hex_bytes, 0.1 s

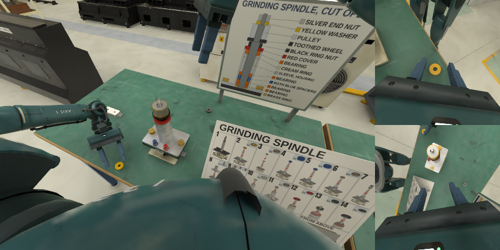R 30 153 358, -21 98 -4, -19 0 98, 57. L -280 523 255, 32 66 -67, -90 0 -43, 52. Base. Head 15 50. Camera 566, 0 77 64, 100 0 0

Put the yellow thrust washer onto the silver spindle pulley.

8008008008008008007B87BC80183F7ED7F67ED86D800800800800800
